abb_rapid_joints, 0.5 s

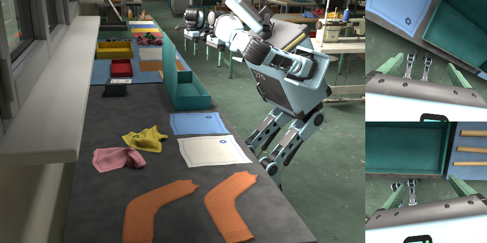R joints 136 74 -69 119 111 -116 51, 385 -371 222, 0 0 -100, 0 -100 0, 110. L joints 141 9 -74 92 -71 107 -91, 431 -12 252, 1 0 -100, 0 -100 0, 110. Torso joints 314. Base. Camera 1361 1591 710, -39 -83 -40, -91 42 2
T_ROB_R: MoveAbsJ [135.9,74.1,-69.2,119.4,110.8,-116.2,50.9], vmax, fine, tool0;
T_ROB_R: g_MoveTo 110.0;
T_ROB_L: MoveAbsJ [141.0,9.3,-73.6,92.4,-71.2,107.5,-91.4], vmax, fine, tool0;
T_ROB_L: g_MoveTo 110.0;
Set_torso [313.8];
Set_base [0.0,0.0,0.0];

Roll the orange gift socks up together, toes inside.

T_ROB_R: MoveAbsJ [135.0,73.2,-72.0,117.9,110.1,-115.6,50.0], vmax, fine, tool0;
T_ROB_L: MoveAbsJ [136.1,8.5,-71.4,90.9,-73.5,109.8,-92.2], vmax, fine, tool0;
Set_torso [362.7];
